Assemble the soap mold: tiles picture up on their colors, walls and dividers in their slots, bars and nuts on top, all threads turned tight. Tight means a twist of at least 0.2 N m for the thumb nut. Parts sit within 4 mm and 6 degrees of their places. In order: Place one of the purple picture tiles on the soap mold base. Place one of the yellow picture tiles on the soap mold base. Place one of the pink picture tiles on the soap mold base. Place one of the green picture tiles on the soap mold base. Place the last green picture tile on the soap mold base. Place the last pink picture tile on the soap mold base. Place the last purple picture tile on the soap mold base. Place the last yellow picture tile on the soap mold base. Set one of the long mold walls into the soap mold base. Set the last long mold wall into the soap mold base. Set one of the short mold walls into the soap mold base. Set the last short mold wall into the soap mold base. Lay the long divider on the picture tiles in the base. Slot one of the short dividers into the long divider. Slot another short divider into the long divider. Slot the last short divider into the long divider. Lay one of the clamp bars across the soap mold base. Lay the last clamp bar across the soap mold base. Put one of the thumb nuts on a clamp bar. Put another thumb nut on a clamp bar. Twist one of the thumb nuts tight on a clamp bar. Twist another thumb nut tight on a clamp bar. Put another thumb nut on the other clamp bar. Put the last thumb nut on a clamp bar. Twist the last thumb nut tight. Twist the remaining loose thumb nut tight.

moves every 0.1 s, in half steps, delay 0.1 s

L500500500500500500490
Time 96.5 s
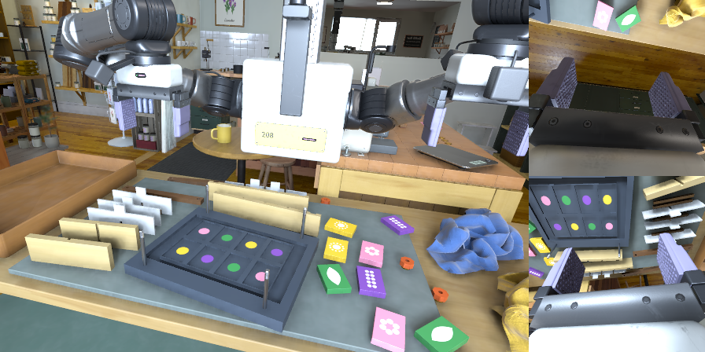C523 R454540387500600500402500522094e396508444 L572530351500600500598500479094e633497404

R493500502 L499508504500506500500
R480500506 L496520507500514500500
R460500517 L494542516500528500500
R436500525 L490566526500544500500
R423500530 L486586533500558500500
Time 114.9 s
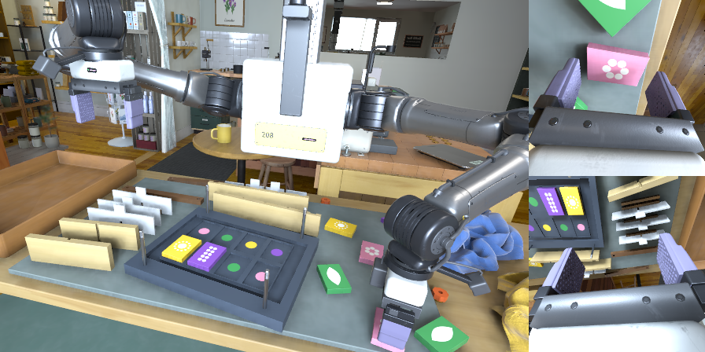C523 R430540396500600500402500522094e385515461 L560605347500600500460500409084e626534387

hold
L499510504
L499522504
L500524503501500501500
L500520500501500501480
L500514500
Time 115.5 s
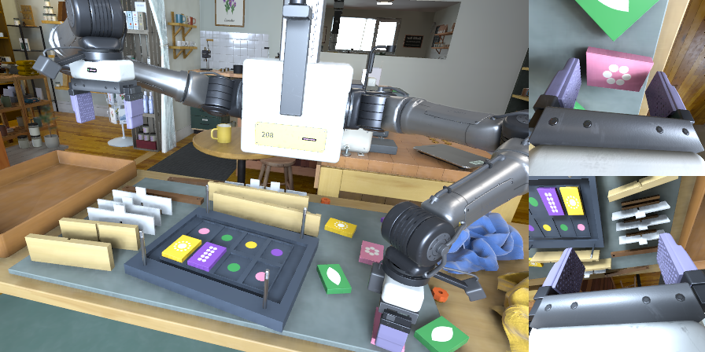C523 R430540396500600500402500522094e385515461 L560609347500600501460500409084e626537387

L499508501
hold
hold
L500500500500500500488
hold
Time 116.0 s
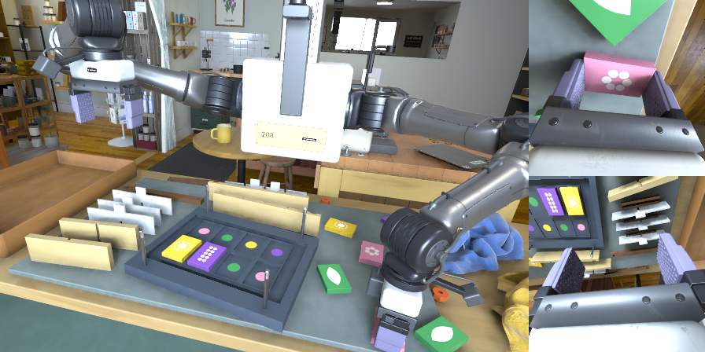C523 R430540396500600500402500522094e385515461 L560611347500600501459500409072e626537387

hold
hold
L500482500
L494462503
L475446515e493466499
L455442531
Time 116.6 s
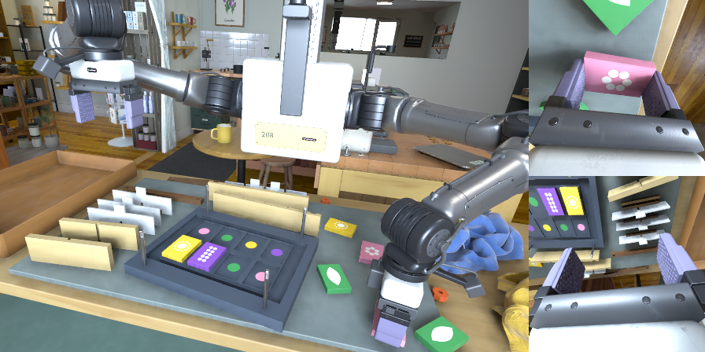C523 R430540396500600500402500522094e385515461 L558604349499600501460500409072e626533387

L428458548
L409482563
L399494570e430488473
L395496572500498500500
L395496572
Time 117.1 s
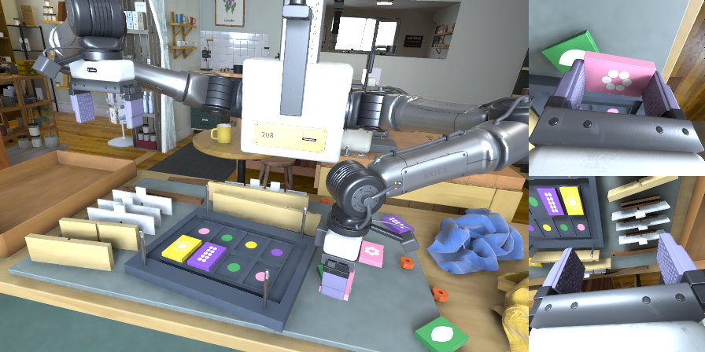C523 R430540396500600500402500522094e385515461 L533598366500600500460500408072e610529381

L395496572
L395496572e402496483
L395496572e396494488
L395496572500498500500e392492496
L397496573e390500501
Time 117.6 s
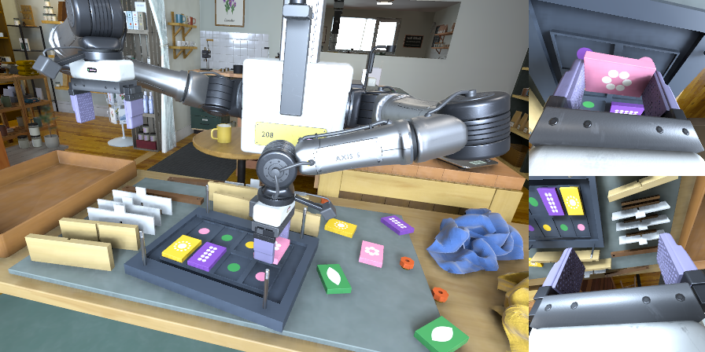C523 R430540396500600500402500522094e385515461 L504597386500600500461500408072e582527377

L395494572e389502509
L397496571e386500517
L402496567501498501500
L409498563
L430512549
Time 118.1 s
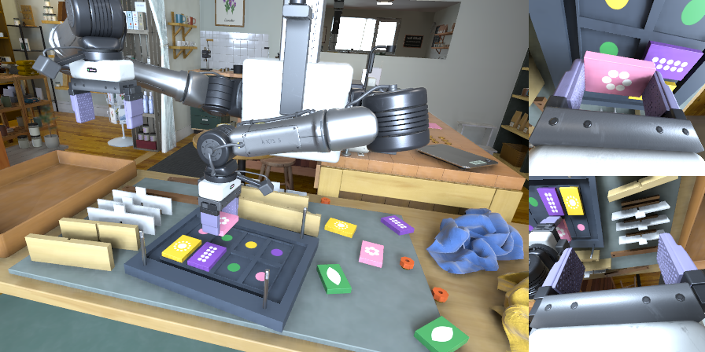C523 R430540396500600500402500522094e385515461 L477596405500600501462501407072e552529382

L453526533499500501500
L478534515
L494530503
L500518497
hold
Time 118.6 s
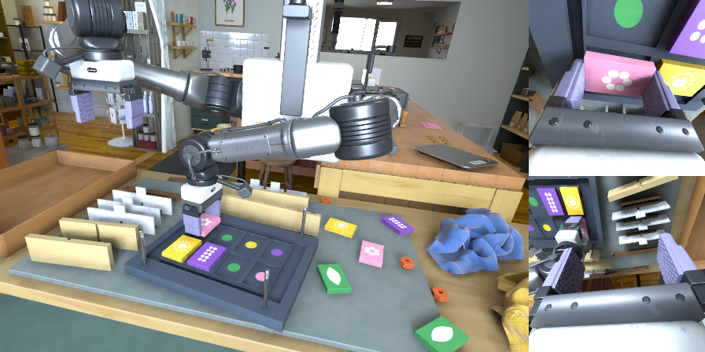C523 R430540396500600500402500522094e385515461 L470603409500600500462500407072e545534384

hold
hold
L501500501
L502500504
L500502503
hold
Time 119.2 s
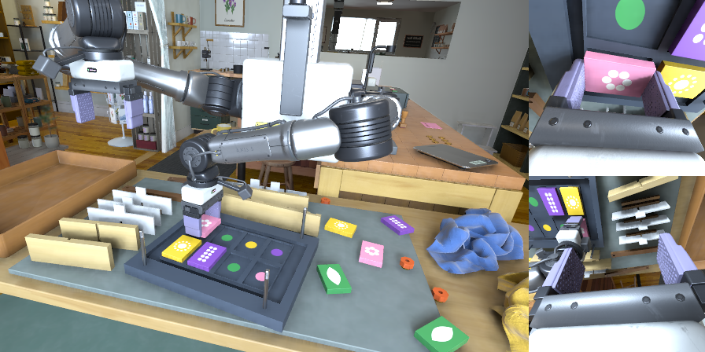C523 R430540396500600500402500522094e385515461 L470603410500600500462500407072e545534384

L500504500e494492503
L500506500e494494503
L500508500e500502500
L500508500e501510499
L500506500500500500510e501508499
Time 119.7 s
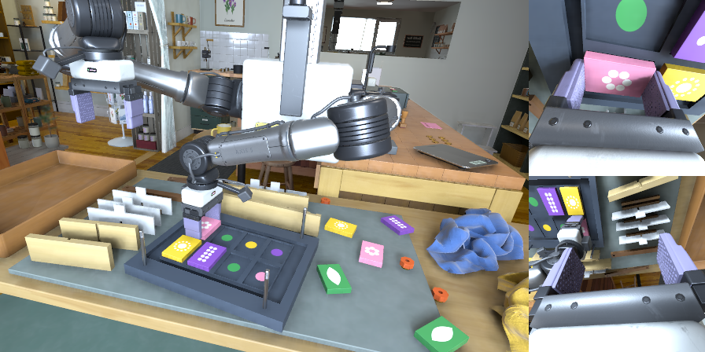C523 R430540396500600500402500522094e385515461 L470605410500600500462500407072e544534385

L501502501500500500504e500500500
hold
hold
hold
hold
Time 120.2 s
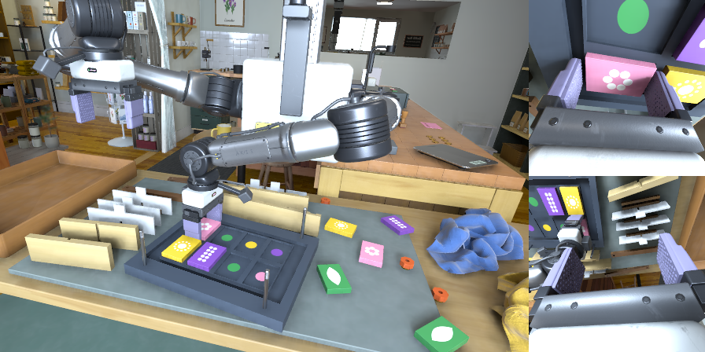C523 R430540396500600500402500522094e385515461 L471605410500600500462500407076e544534385

hold
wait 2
L500484500
L500462500
L506438497500498500500
L517420491500496500508
